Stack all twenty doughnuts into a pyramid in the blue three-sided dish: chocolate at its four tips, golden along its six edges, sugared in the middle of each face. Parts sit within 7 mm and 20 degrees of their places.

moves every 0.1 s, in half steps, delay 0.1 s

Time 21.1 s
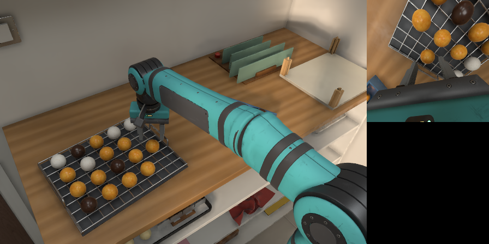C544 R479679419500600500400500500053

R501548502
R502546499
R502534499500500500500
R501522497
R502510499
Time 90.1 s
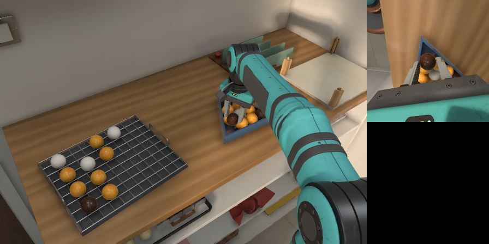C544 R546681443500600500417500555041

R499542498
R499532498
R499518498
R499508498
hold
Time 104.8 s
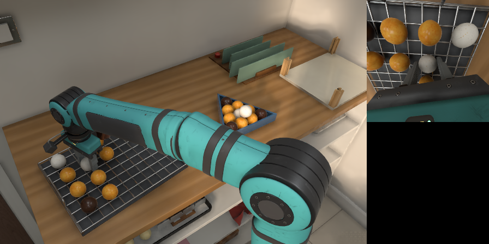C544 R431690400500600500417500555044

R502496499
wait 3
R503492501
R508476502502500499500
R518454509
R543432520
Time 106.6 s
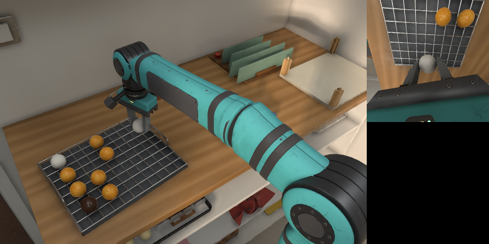C544 R475667423499600500416499555042

R626482562
R626486562
R624488563
R625490565
R624492563
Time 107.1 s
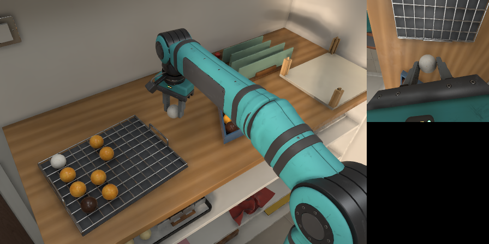C544 R501665436499600500417499555042

R627494564
R626496562
R627498564
R624502563
R625504565
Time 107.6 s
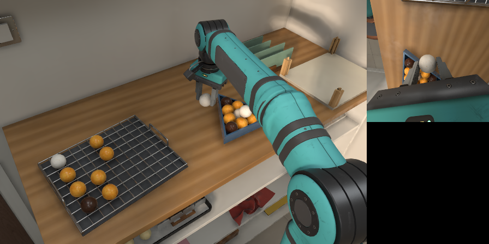C544 R527664450499600500417499555042

R624506563
R624510563
R618514560
R601516550
R580518539
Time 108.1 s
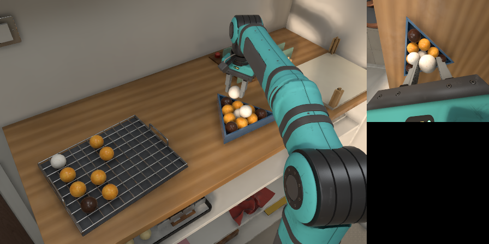C544 R551666463499600500417499555042

R552518525
R527516513
hold
hold
R501498497
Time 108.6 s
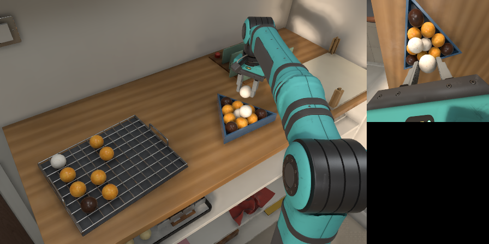C544 R558669466500600500416500555042

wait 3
R499502498
R499518498500502500500
R498538496
R498550496
R498552496
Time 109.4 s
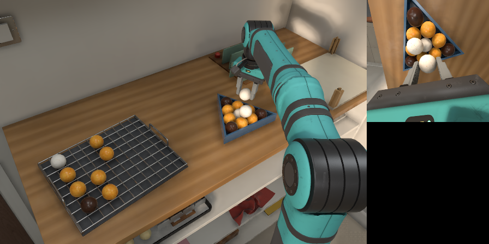C544 R558675466500600500417500556042

R500544496
R500532496
R500518496
R499508498
hold
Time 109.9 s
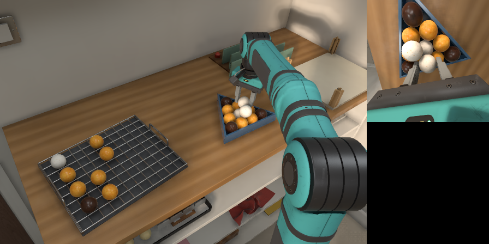C544 R558682466500600500417500556042

R499500498500500500510
hold
hold
hold
hold
hold
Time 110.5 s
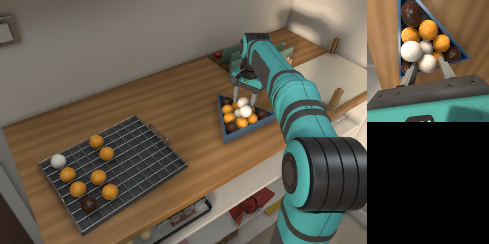C544 R558682466500600500417500556052

R498490496
R494470494
R484446491499502498500
R458424477499508498500
R428416463500514500500
R400424449500520500500
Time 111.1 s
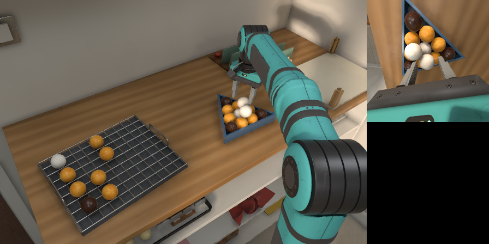C544 R553672463501600500419501559052

R383440442500524500500
R374458438500528500500
R369472436500530500500
R367484432501530502500
R367490432501528502500
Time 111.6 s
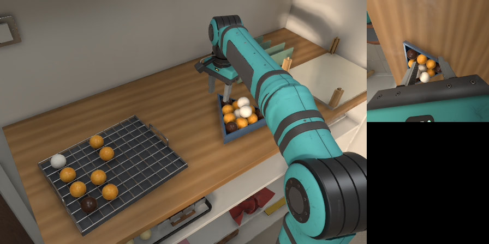C544 R527663451501600500432501573052

R367498432499528503500
R367502432498528501500
R367506432498530501500
R367510432498530501500
R367514432501530502500
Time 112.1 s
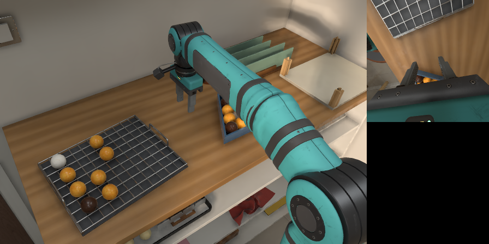C544 R499663437501600500449501586052

R368518434499528503500
R368520434499528503500
R368524434499528503500
R368526434498530501500
R368530434498530501500
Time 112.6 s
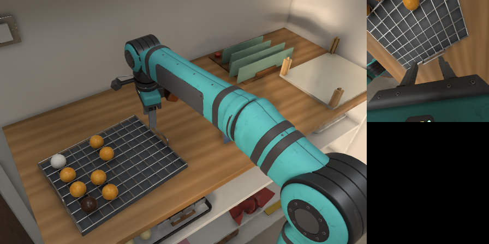C544 R472668424501600500468500595052

R370536438498528501500
R375540439501526502500
R394540445501522502500
R416538456499518503500
R447530472499512503500
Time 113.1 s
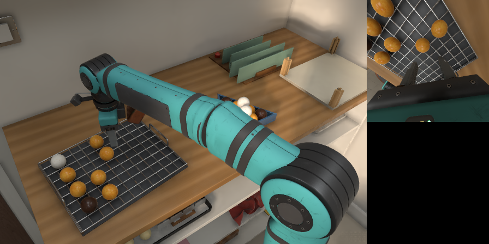C544 R447675412501600500485500599052

R472524485
R488514495498504501500
hold
hold
hold
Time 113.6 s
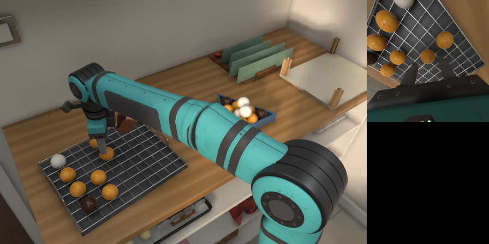C544 R443679410501600499489501599052

hold
R504502498
R504520500503500501500
R506540499
R504552500
R504552498
R502538499
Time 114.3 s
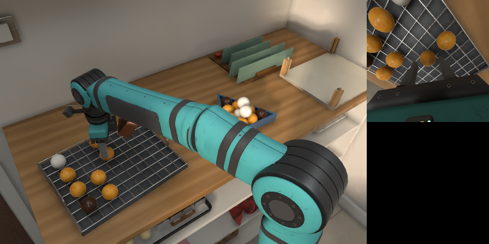C544 R444686410500600500489500599052

R502524499
hold
R502502499501500502490
hold
hold
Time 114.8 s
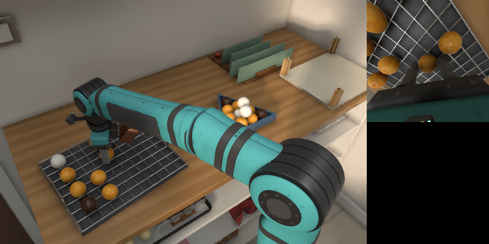C544 R444690410500600500489500599044

hold
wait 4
R504494500
R513478502
R527460508497498499500
R554444521
